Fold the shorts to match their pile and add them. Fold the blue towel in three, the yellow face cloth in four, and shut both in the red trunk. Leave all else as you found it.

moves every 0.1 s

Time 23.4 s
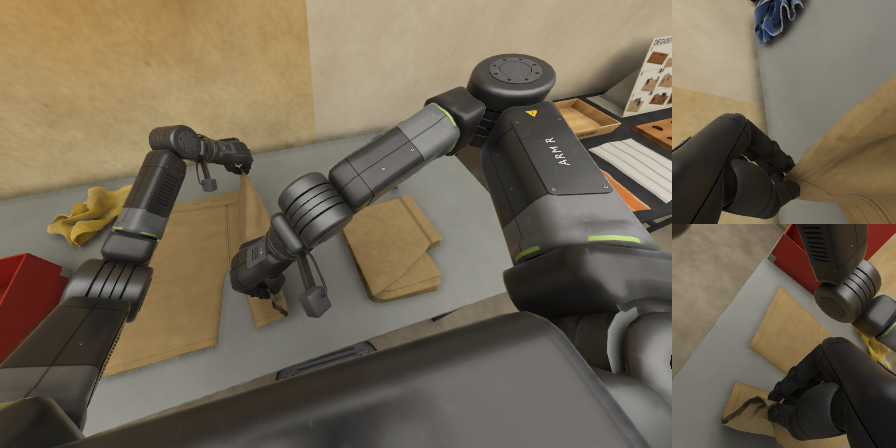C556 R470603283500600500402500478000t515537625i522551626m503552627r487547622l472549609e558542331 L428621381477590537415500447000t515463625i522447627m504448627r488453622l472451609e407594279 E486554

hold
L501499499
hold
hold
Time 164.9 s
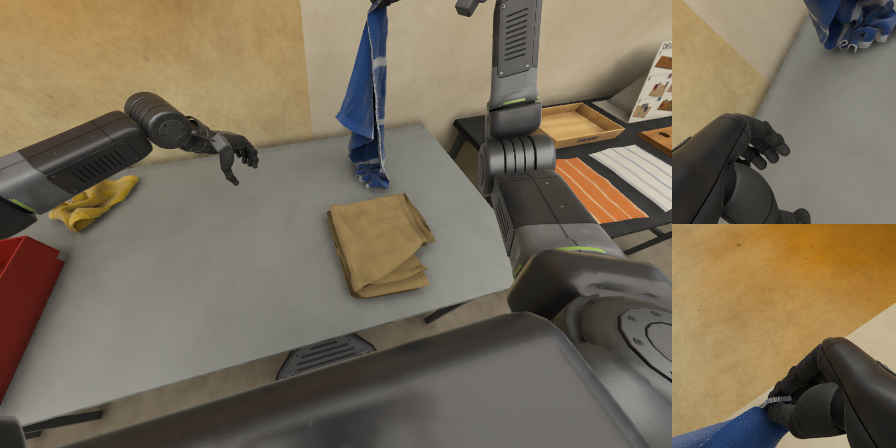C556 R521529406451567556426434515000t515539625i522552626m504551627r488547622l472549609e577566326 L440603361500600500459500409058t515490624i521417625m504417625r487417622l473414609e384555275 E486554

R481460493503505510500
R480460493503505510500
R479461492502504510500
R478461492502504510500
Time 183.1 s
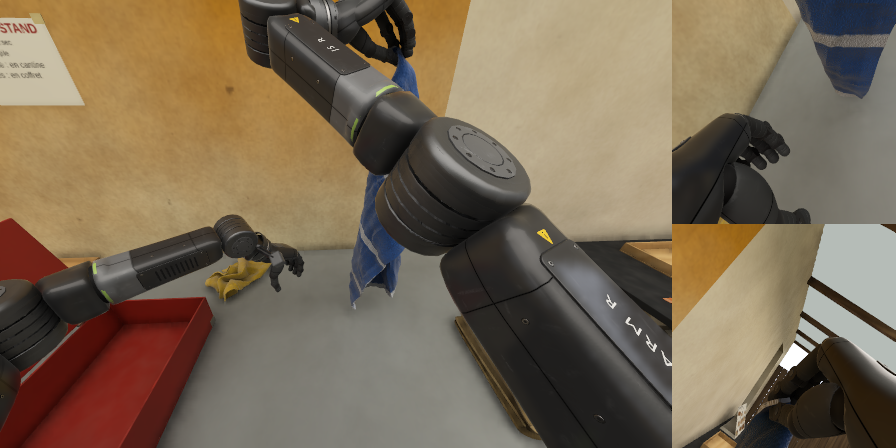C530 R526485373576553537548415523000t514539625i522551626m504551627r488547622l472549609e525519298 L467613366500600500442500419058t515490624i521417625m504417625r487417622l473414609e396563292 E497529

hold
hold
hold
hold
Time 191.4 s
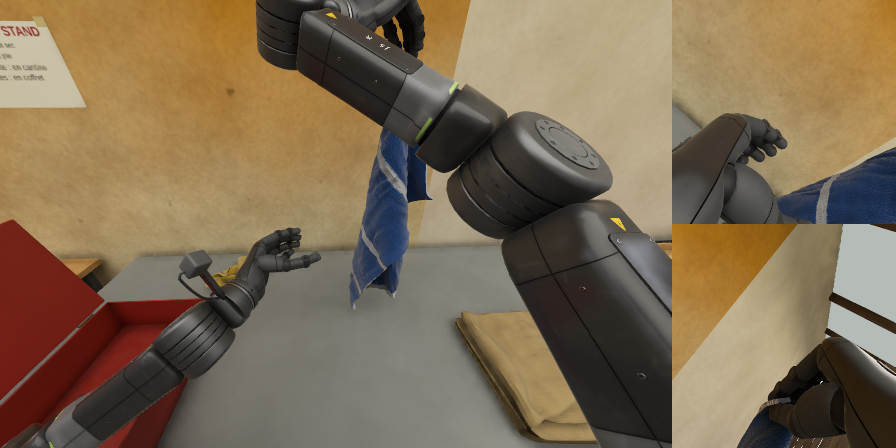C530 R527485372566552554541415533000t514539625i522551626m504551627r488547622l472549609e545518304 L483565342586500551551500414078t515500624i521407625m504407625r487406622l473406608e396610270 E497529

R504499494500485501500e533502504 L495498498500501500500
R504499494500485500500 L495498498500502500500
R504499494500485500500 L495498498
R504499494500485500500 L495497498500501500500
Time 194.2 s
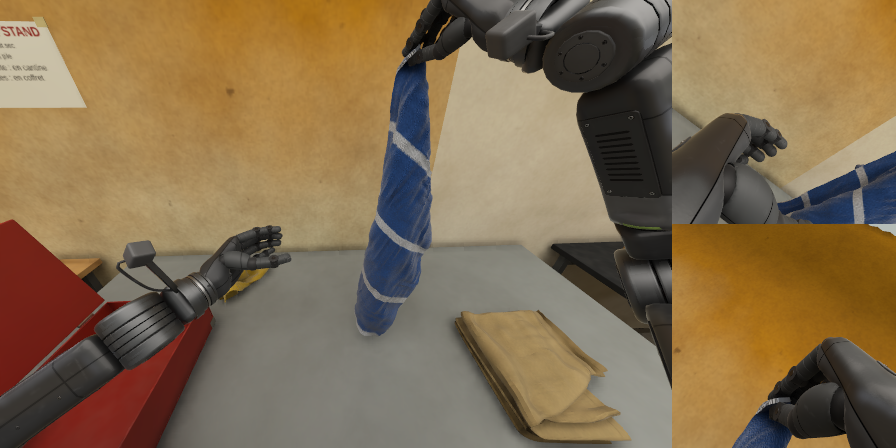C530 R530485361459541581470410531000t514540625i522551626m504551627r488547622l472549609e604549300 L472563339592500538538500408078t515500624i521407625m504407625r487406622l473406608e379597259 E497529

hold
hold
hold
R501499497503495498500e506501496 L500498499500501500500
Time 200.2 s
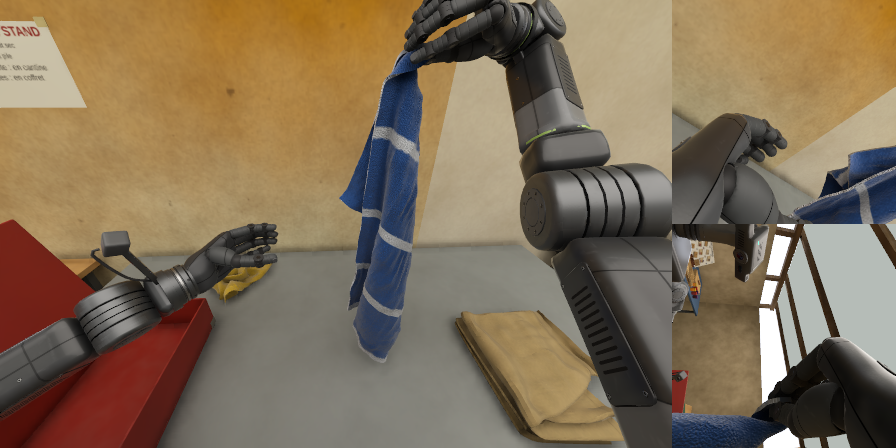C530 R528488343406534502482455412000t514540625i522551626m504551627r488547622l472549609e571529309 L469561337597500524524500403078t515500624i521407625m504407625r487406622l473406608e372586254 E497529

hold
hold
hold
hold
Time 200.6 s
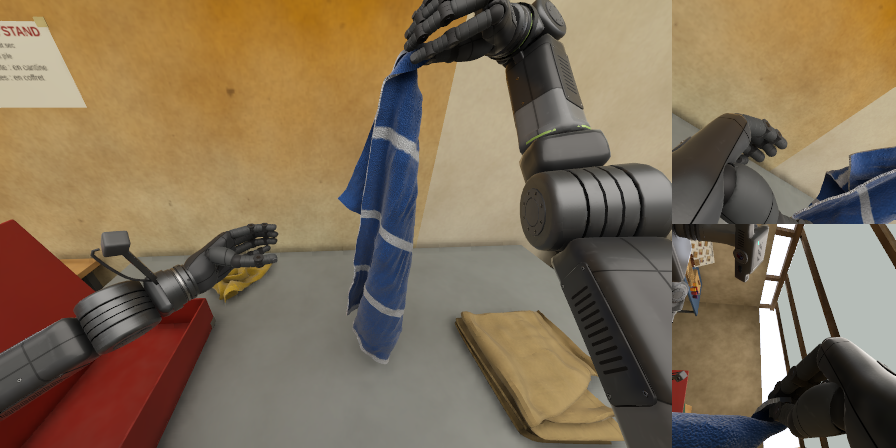C530 R528488343406534502482455412000t514540625i522551626m504551627r488547622l472549609e571529309 L469561337597500524524500403078t515500624i521407625m504407625r487406622l473406608e372586254 E497529

hold
hold
hold
hold
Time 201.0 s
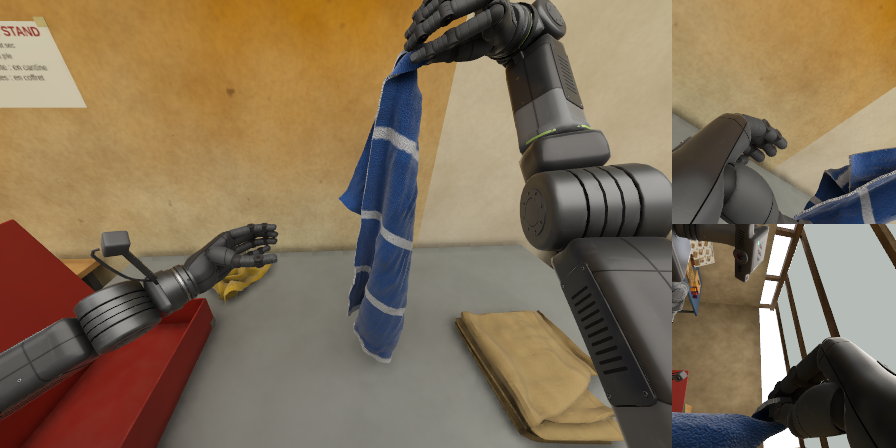C530 R528488343406534502482455412000t514540625i522551626m504551627r488547622l472549609e571529309 L469561337597500524524500403078t515500624i521407625m504407625r487406622l473406608e372586254 E497529

hold
hold
hold
hold
hold
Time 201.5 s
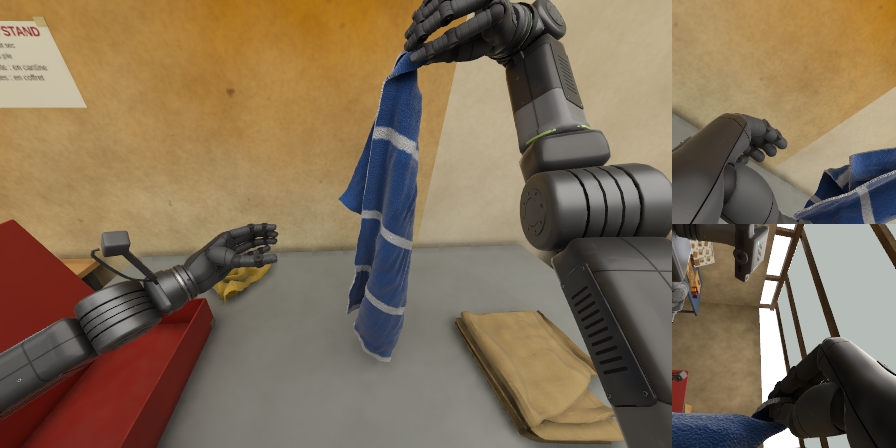C530 R528488343406534502482455412000t514540625i522551626m504551627r488547622l472549609e571529309 L469561337597500524524500403078t515500624i521407625m504407625r487406622l473406608e372586254 E497529

L505488506499502503500t500493500i500506500m500506500r500505500l500506502
L509477514499504505500t500487500i500512500m500511500r500510500l500511502
L514468522500506508500t500486500i500512500m500512500r500511500l500512501
L518467525499506509500t500489500i500511500m500511500r500511500l499507499
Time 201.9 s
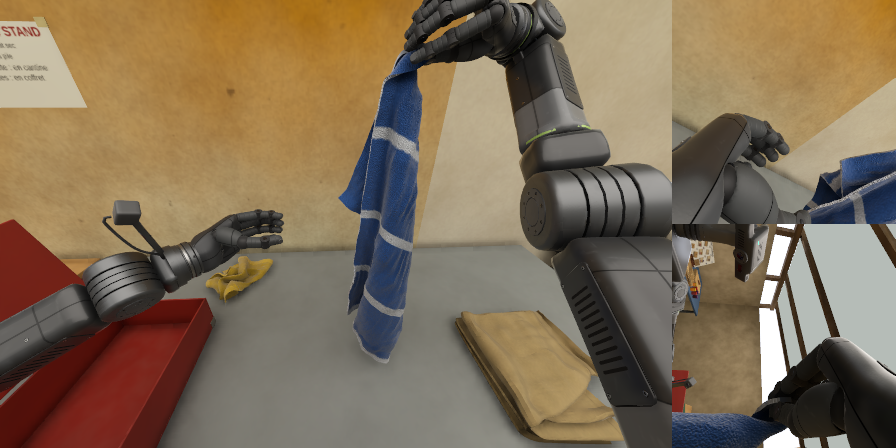C530 R527488343406534502482455412000t514540625i522551626m504551627r488547622l472549609e571529309 L472553342598506519519500402057t515489624i521417625m504417625r487415622l473418611e373578263 E497529

L521467523499507510500t501490500i500505500m500502500l499502498e515465538
L523471520499507510500t500501500i500501500m500501500r500501500l500495499e517469535
R501499497 L524476517500507510500t500499500i500502500m500501500r500503500l500501500
L525481514499507510500t501486498i500510499m500507499l500502500
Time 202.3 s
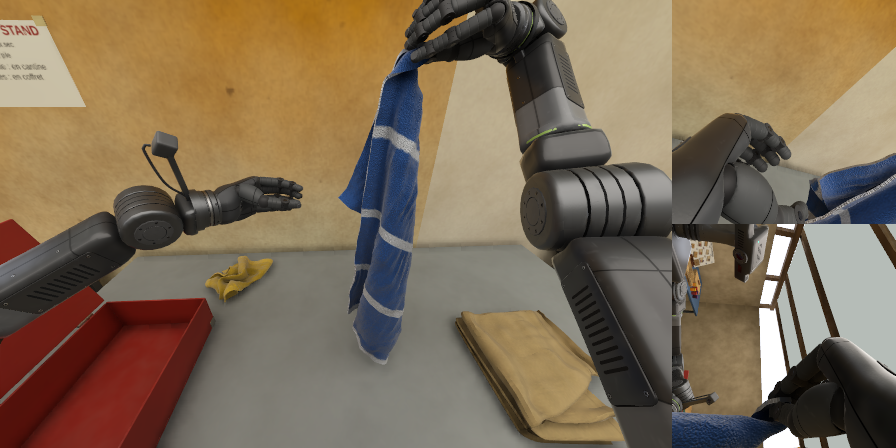C530 R528488343406534502482455412000t514540625i522551626m504551627r488547622l472549609e571528308 L481542351598520508508501400047t515484624i521422625m504421625r487421622l473418609e380565277 E497529

L526485511499507510500t500499500i500502500m500502500r500502500l500501500
L528490507499507509500m500501500r500501500l500501500
L530495504500505507500
L530500501500502504500l500501500
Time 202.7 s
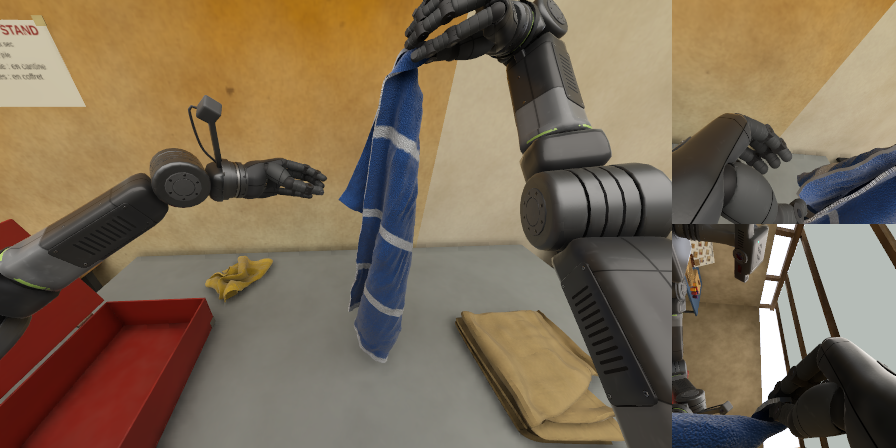C530 R528488343406534502482455412000t514540625i522551626m504551627r488547622l472549609e571528308 L493538355594533498498500400042t515482624i521425625m504424625r487423622l472421609e390559288 E497529

L529505499500501502500
L527509498
L523509498
L517508497e507500505
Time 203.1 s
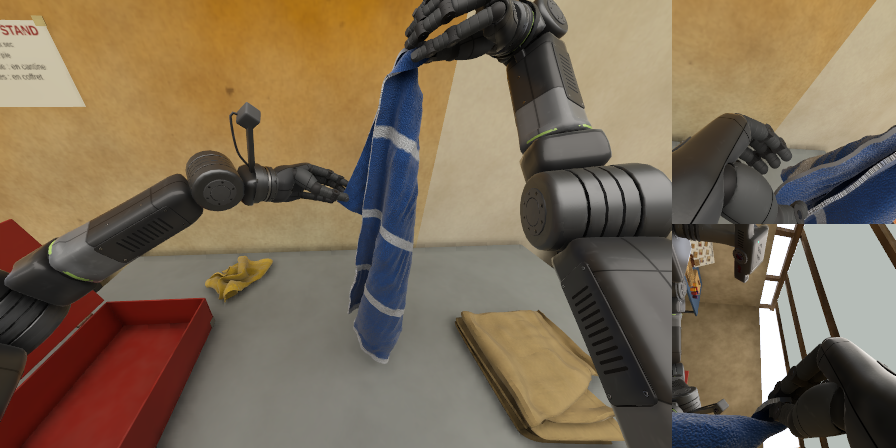C530 R528488343406534502482455412000t514540625i522551626m504551627r488547622l472549609e571529308 L503541355594535497497500400043t515482624i521424625m504424625r487423622l472421609e397559294 E497529

L509504497e503499502
hold
hold
hold
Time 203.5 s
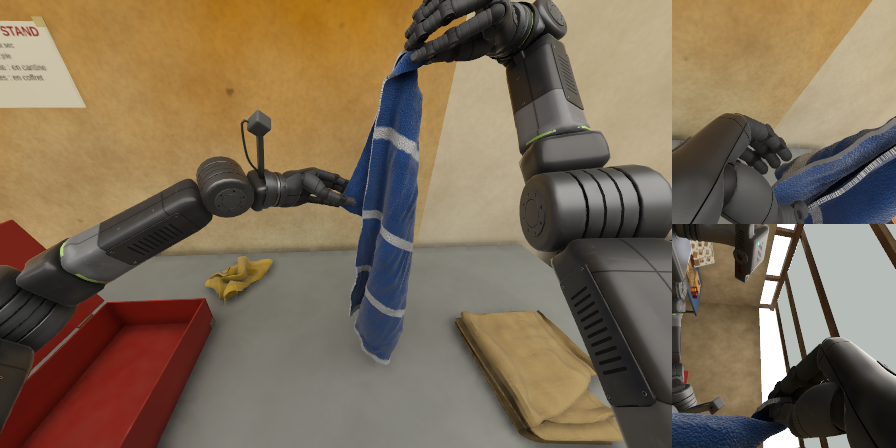C530 R528488343406534502482455412000t514540625i522551626m504551627r488547622l472549609e571529309 L506543355594534497497500400043t515482624i521424625m504424625r487423622l472421609e398559295 E497529

L500499499
hold
hold
hold
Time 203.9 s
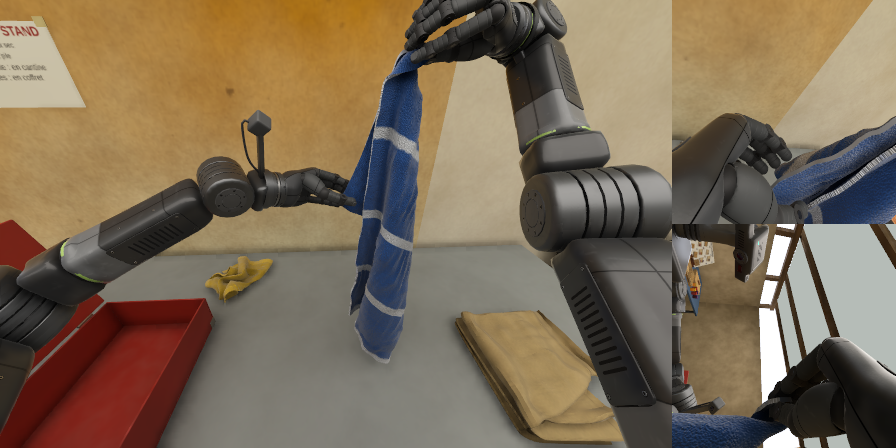C530 R528488343406534502482455412000t514540625i522551626m504551627r488547622l472549609e571529308 L506544355594534497497500400043t515482624i521424625m504424625r487423622l472421609e398559295 E497529

hold
hold
hold
hold
hold
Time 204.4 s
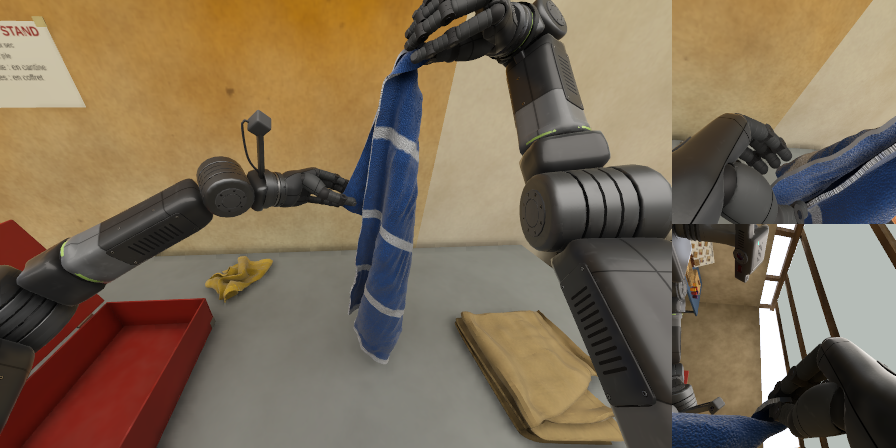C530 R528488343406534502482455412000t514540625i522551626m504551627r488547622l472549609e571529308 L506544355594534497497500400043t515482624i521424625m504424625r487423622l472421609e398559295 E497529

hold
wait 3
Lt500497500i500503500m500503500r500504500l500503500
Lt500495500i500505500m500505500r500506500l500504500
Li500505500r500506500l500504500
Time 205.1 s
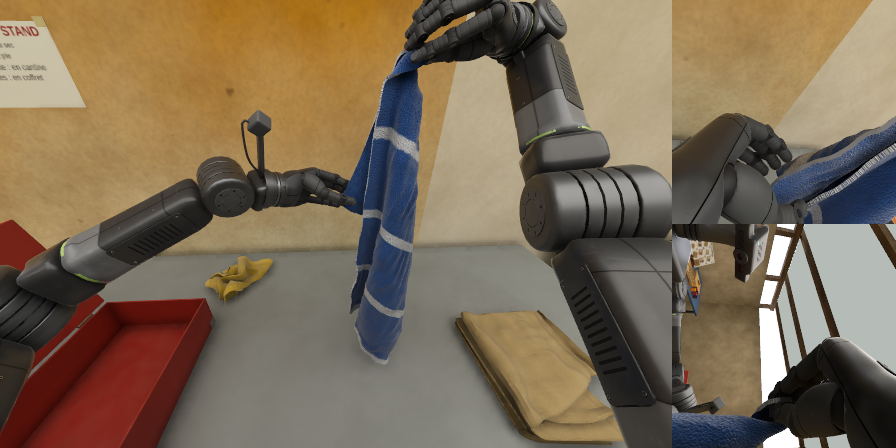C530 R528488343406534502482455412000t514540625i522551626m504551627r488547622l472549609e571529308 L506544355594534497497500400041t515481624i521426625m504425625r487426622l472423609e398559295 E497529

Lt500496500i500505500m500504500r500506500l500505500
Lt500496500i500505500m500504500r500506500l500505500
Li500505500m500504500r500506500l500505500
Lt500496500i500505500m500504500r500506500l500505500
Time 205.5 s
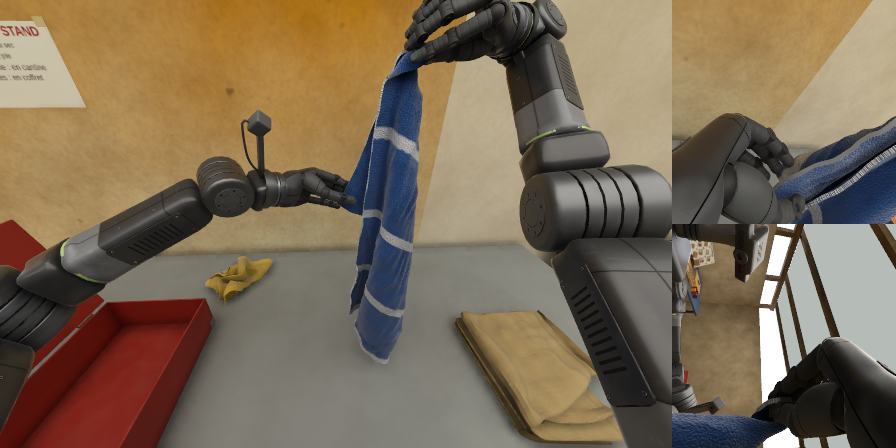C530 R528488343406534502482455412000t514540625i522551626m504551627r488547622l472549609e571529308 L506544355594534497497500400028t515475624i521433625m504432625r487434622l472430609e398559295 E497529

Lt500496500i500505500m500504500r500506500l500505500
Lt500496500i500505500m500504500r500506500l500506500
Lt500496500i500505500m500504500r500506500l500506500
Lt500496500i500505500m500504500r500506500l501506500
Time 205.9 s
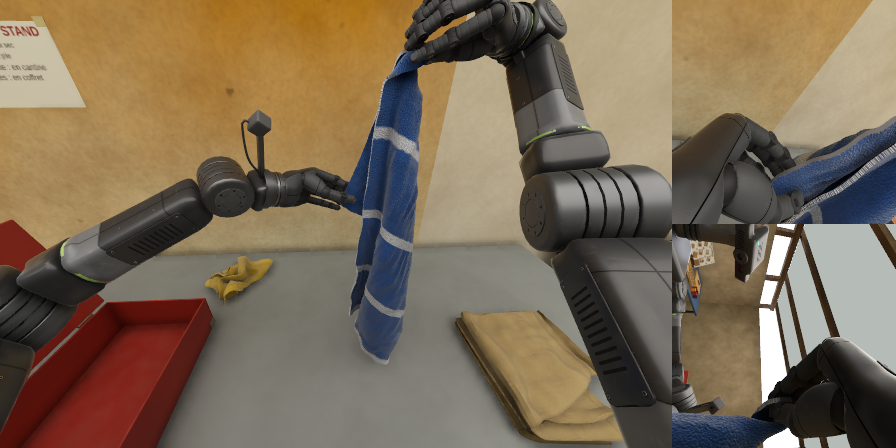C530 R528488343406534502482455412000t514540625i522551626m504551627r488547622l472549609e571529308 L506544355594534497497500400018t515471624i521439625m504437625r487442622l472437609e398559295 E497529

Lt500496500i500505500m500504500r500506499l501506500
Lt499495500i500506500m500505500r500505499l500506500
Lt499495500i500506500m500505500l500506500
Lt500495500i500506500m500505500r500504500l500506500
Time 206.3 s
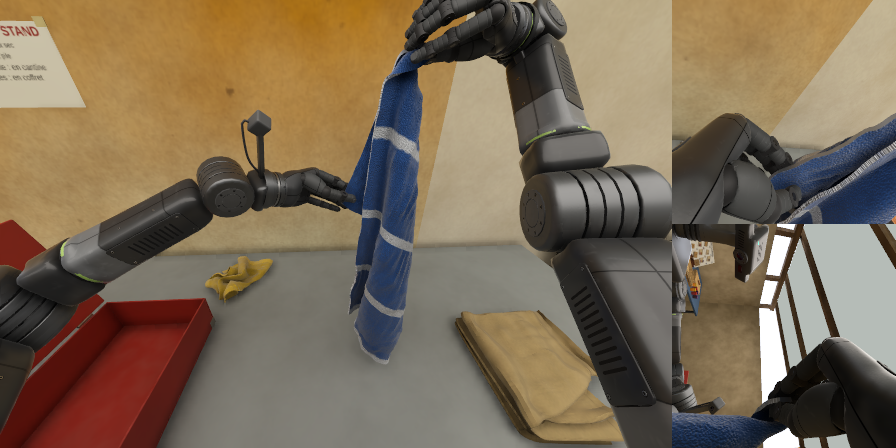C530 R528488343406534502482455412000t514540625i522551626m504551627r488547622l472549609e571529308 L506544355594534497497500400006t515466624i521446626m504442625r487448621l472444610e398559295 E497529

Lt500495500i500506499m500505500r500505500l500506500
Lt500495500i500506498m500505500l500505500
Lt500493499m500505500
Lt500497499m500506499
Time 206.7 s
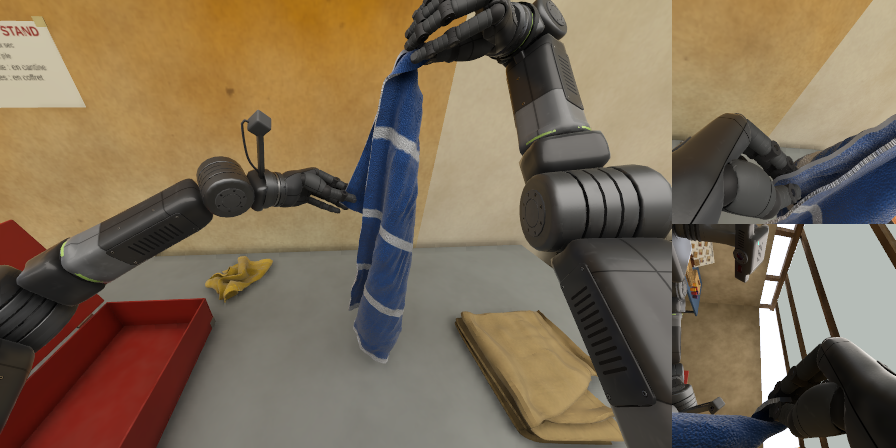C530 R528488343406534502482455412000t514540625i522551626m504551627r488547622l472549609e571529308 L506544355594534497497500400002t515465626i522449626m504446626r487453621l472451610e398559295 E497529

Li499501500m500507499
Lt501486496i498506498m500504498
Lt503469488i498514494m501507495
Lt506456478i498522489m501510493
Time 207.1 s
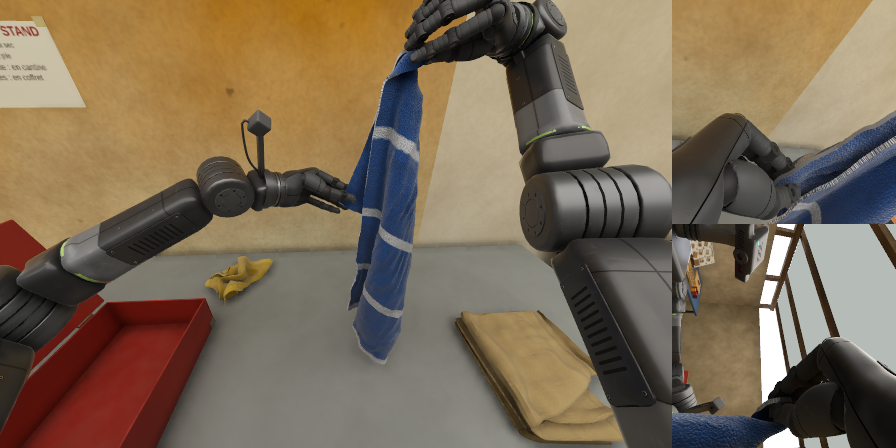C530 R528488343406534502482455412000t514540625i522551626m504551627r488547622l472549609e571529308 L506543355594534497497500400000t515464625i521449626m504448626r487453621l472451610e398559295 E497529

Lt506456475i497524488m501512493
Lm501513493
hold
Lt506457475i497525487m501514493
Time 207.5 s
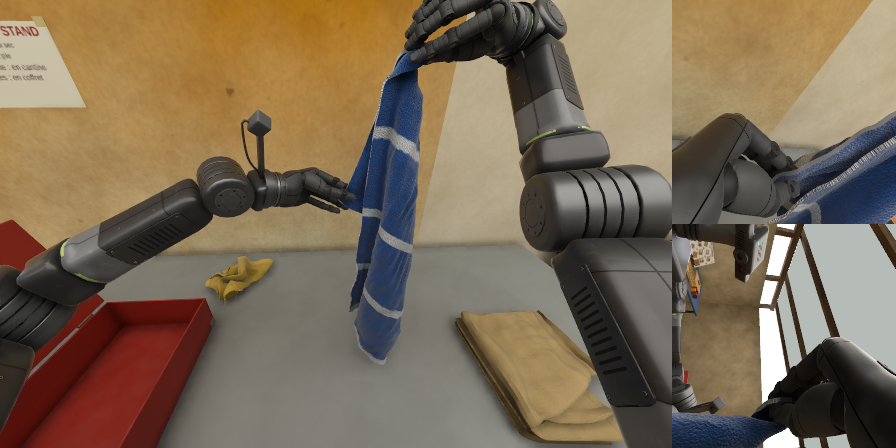C530 R528488343406534502482455412000t514540625i522551626m504551627r488547622l472549609e571529308 L506543355594534497497500400000t515462625i522448626m504447626r487453621l472451610e398559295 E497529

hold
hold
Li497526487
hold
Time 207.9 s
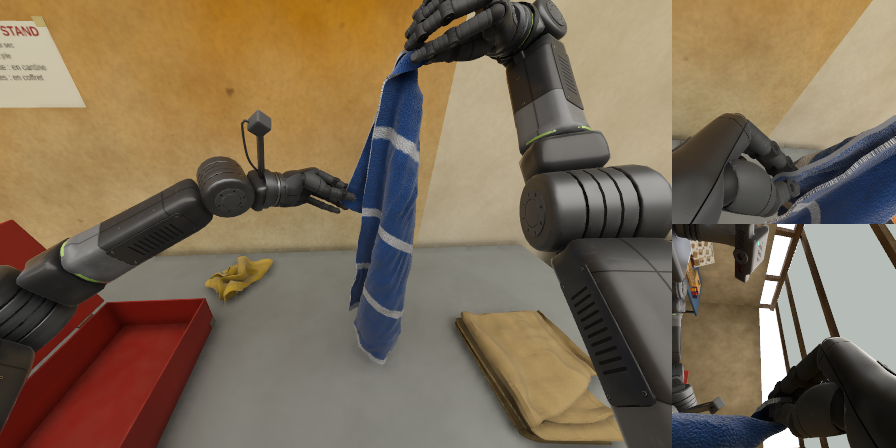C530 R528488343406534502482455412000t515540625i522551626m504551627r488547622l472549609e571529308 L506543355594534497497500400000t515461625i521448626m506447626r487453621l472451610e398559295 E497529

L499499499
hold
hold
hold
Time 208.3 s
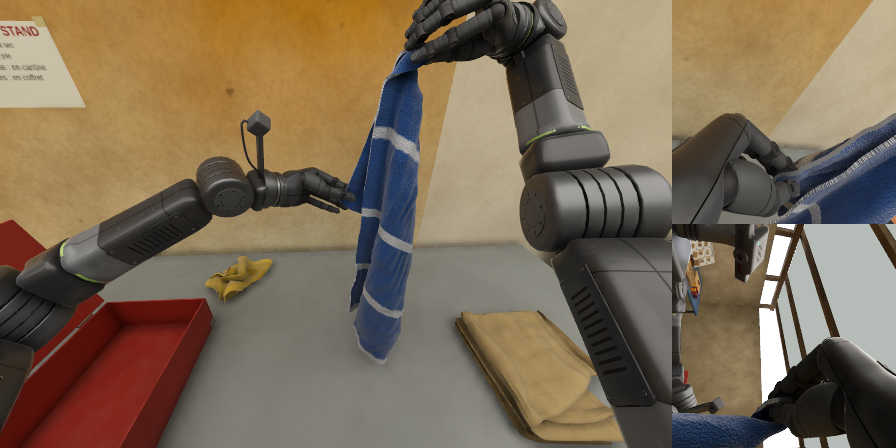C530 R528488343406534502482455412000t515540625i522551626m504551627r488547622l472549609e571529308 L506544355594534497497500400000t515462625i521448626m506447626r487453621l472451610e398559295 E497529

hold
hold
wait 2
R500500498498501499500 L495496497498496500500
R499501498495502499500 L489491495495493500500
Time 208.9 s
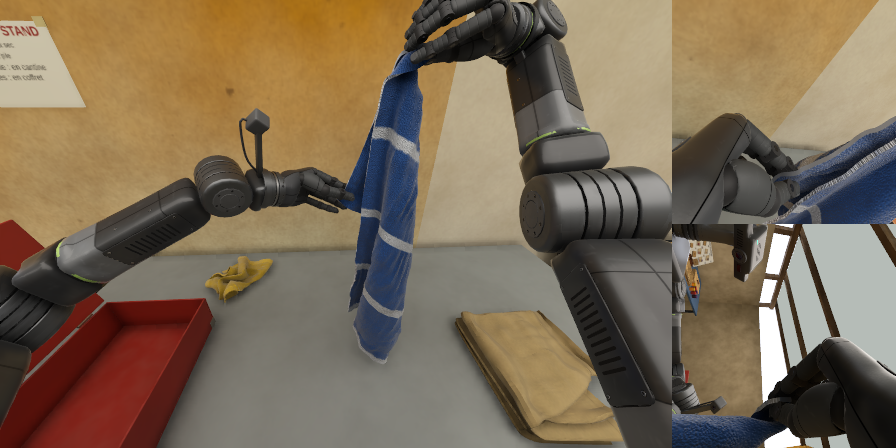C530 R528488343406535502481454414000t515540625i522551626m504551627r488547622l472549609e572529309 L505543354594534500501498400000t515461625i521448626m506447626r487453621l472451610e397558294 E497529

R499502499492503499500 L483487493492490501500
R500503499490504498500 L481485492490489501500
R500504499489505498500e512517504 L480484492490488501500
R500504499489505498500 L480484492490487501500
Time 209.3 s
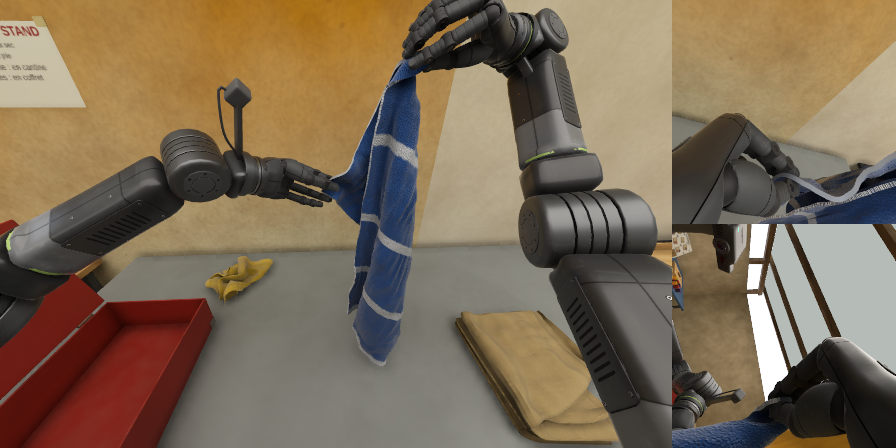C530 R527490343407538503474442423000t514540625i522551626m504551627r488547622l472549609e575537310 L497537352593536511517484403000t515461625i522448626m506447626r487453621l472451610e394553291 E497529

R500503499490504498500 L482484492490487502500
R500503500489504498500 L482484493489487502500
R500503500489505498500 L483485493489488501500
R500503500489505498500 L485486493490488501500
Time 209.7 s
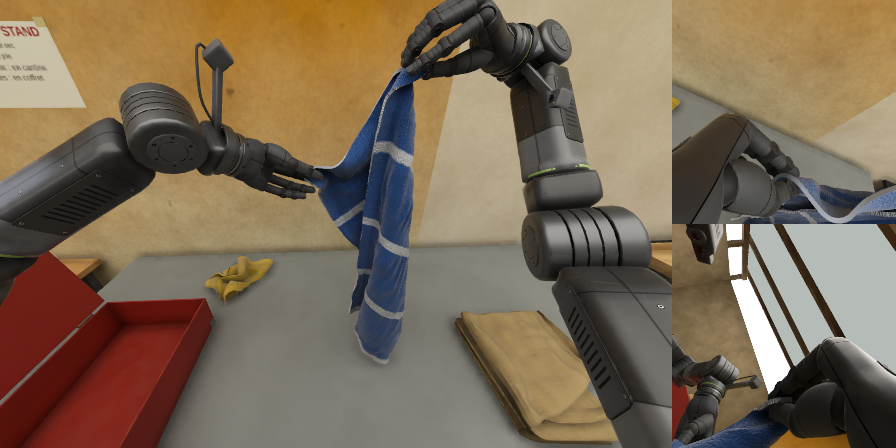C530 R527492344409541503467432435000t514540625i522551626m504551627r488547622l472549609e579543311 L489531350589540522535470411000t515461625i522447626m506447626r487453621l472451610e393545289 E497529

R500502499490504498500 L487486494491488502500
R500502499490504498500 L489486494493490503500
R500502499492504498500 L490487494499495505500
R500502499494504499500 L490488495507501508500
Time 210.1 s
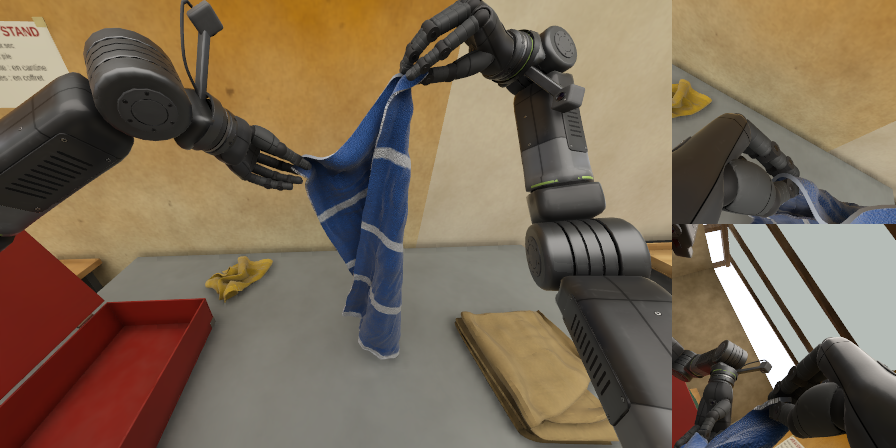C530 R527494344410544502462425446000t514540625i522551626m504551627r488547622l472549609e581547311 L484526348584546529546468417000t515461625i522447626m506447626r487453621l472451610e394538288 E497529

R499501499495503499500 L490488496511504510500e493492491
R499501499495503499500 L490487496512505511500e493493491
R499501499495503499500 L491486495512505511500
R500502499495503499500 L491487494512505510500
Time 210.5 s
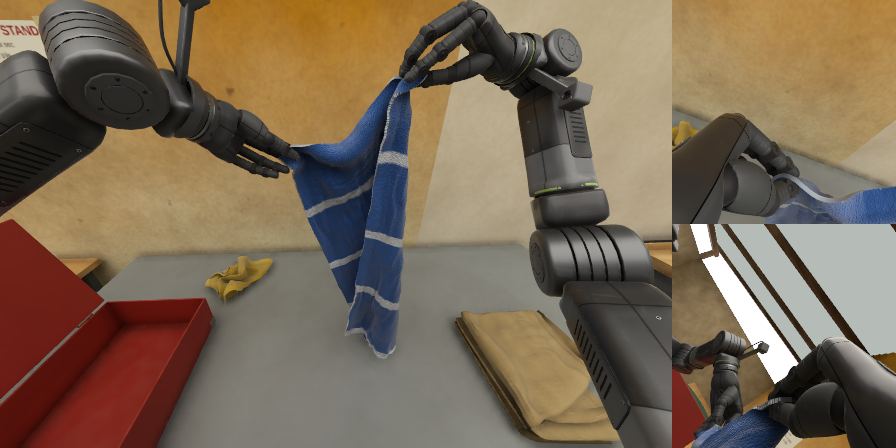C530 R527494344411546503458422454000t514540625i522551626m504551627r488547622l472549609e584549310 L480521347578554532544490411000t515461625i522447626m506447626r487453621l472451610e391535285 E497529

R500502499495503499500 L491487495512505510500
R500502499495503499500 L492488495512505510500
R499502499495503499500 L492488495512505510500
R499502499495503498500 L492488495512505511500
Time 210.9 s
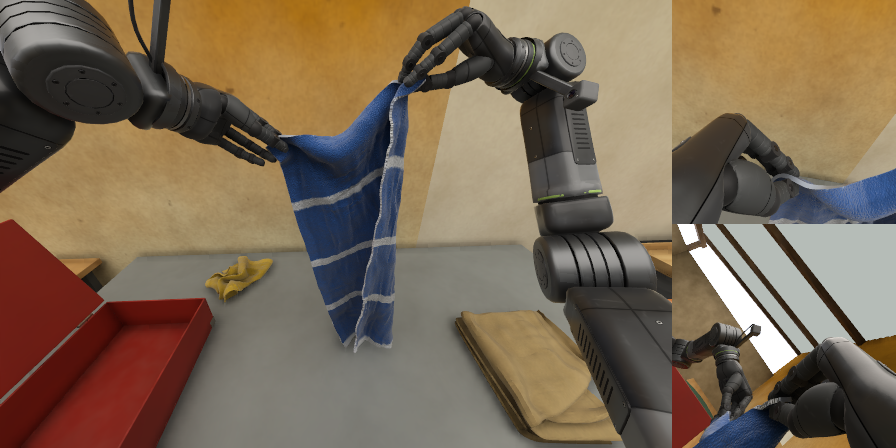C530 R527496345412548503455419462000t514540625i522551626m504551627r488547622l472549609e586552310 L476517346572559536537512408000t515461625i521448626m506447626r487453621l472451610e389534282 E497529

R499502499495503498500 L492488495512504511500
R500501499496503499500 L492489495512504510500
R500501499496503499500e507502497 L493489495512505510500
R500501499495503499500 L493489495512505510500
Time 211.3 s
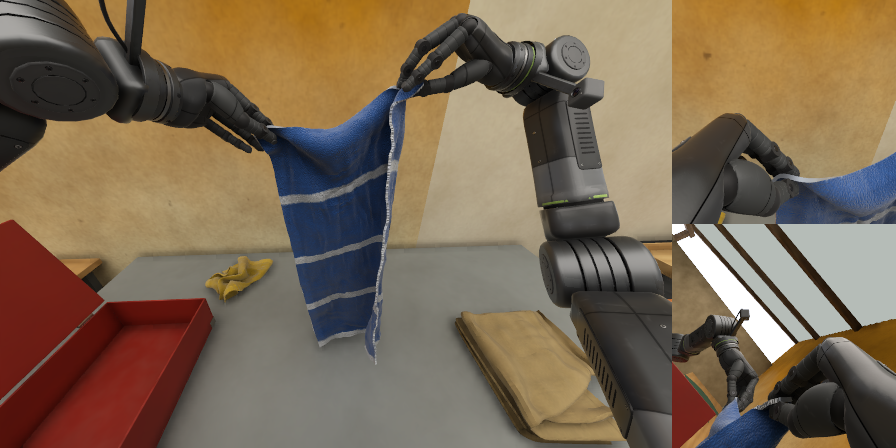C530 R527497345413550504451418469000t515540625i522551626m504551627r488547622l472549609e588553309 L473513345565563543527533410000t514460625i521448626m506447627r487453621l472451610e386534279 E497529

R500501499495503499500 L494489495512505510500
R499502499495503499500 L494491496511505510500
R499501499495503499500 L494490496512505510500
R499501499495503499500 L494490496512504510500
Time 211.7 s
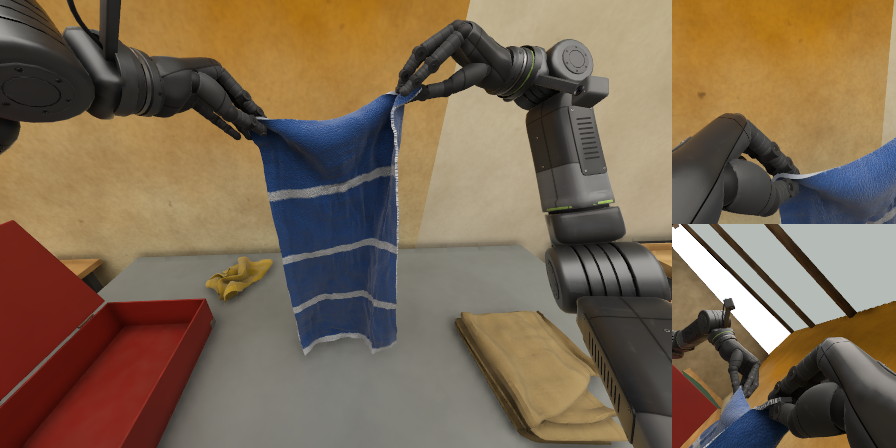C530 R527499345414552503449417478000t515540625i522551626m504551627r488547622l472549609e590555308 L470509344558565549515551415000t514460624i521448626m506446627r487453621l472451610e384535276 E497529

R500501499495503498500 L495490495512504510500
R500501499495503498500 L496490495512505510500
R500500498495503499500 L496491496512505511500
R499501498495503499500 L496491496511505511500
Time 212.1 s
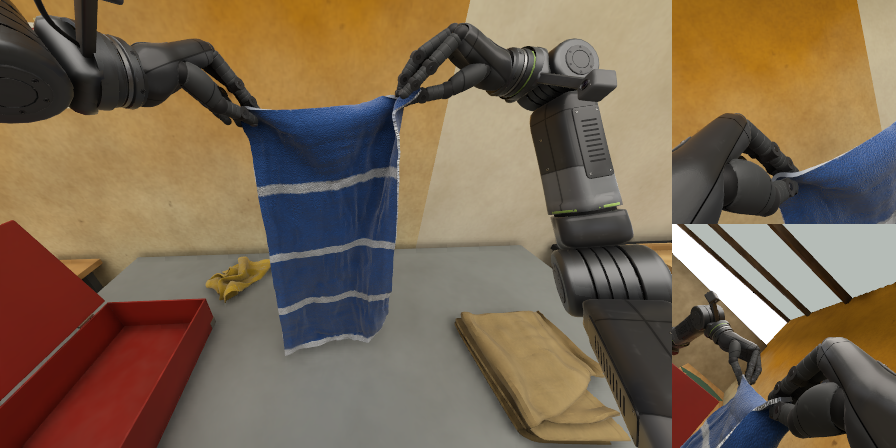C530 R527500345416554503446417486000t515540625i522551626m504551627r488547622l472549609e592555308 L468506343551564557500566425000t514459624i521448626m506446627r487453621l472451610e381536274 E497529

R499501499495503499500 L497491496511505510500
R500501499495503499500 L497491496512505510500e495501493
R500500499495503499500 L498493496512505510500e495501493
R499500499495503499500 L498493496512505510500
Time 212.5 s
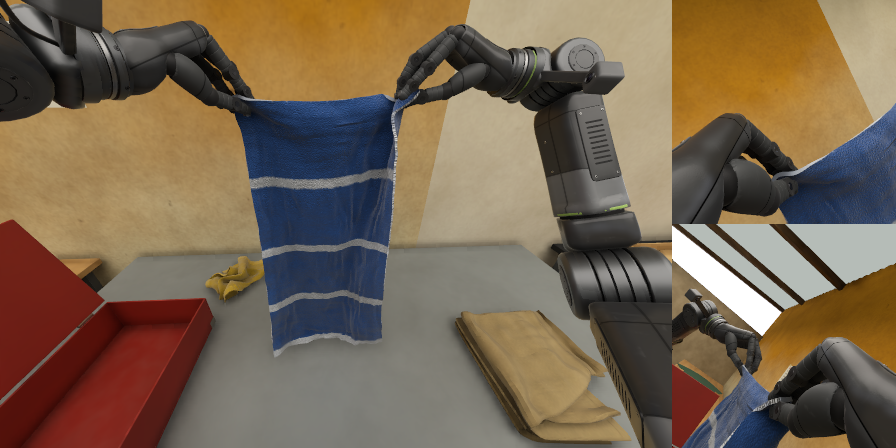C530 R526500345417555503445417495000t515540625i522551626m504551627r488547622l472549609e594556307 L467503342546562564484577438000t514459624i521448626m506446627r487453621l472451610e380536272 E497529

R499499498496503499500 L499493497511504509500
R500500499496502499500 L499494497510504508500
R500500499497502499500 L500495497508503507500
R500499499497502499500 L500496498506502505500
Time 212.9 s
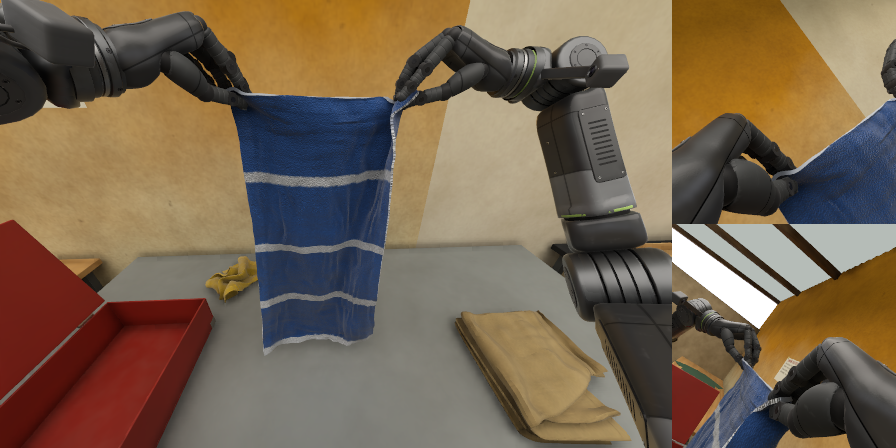C530 R526501345418557502443418501000t515540625i522551626m504551627r488547622l472549609e596556306 L466501342543558569472581449000t514459624i522448626m506446627r487453621l472451610e379537270 E497529

R500499498 L501497498503501503500
hold
hold
hold
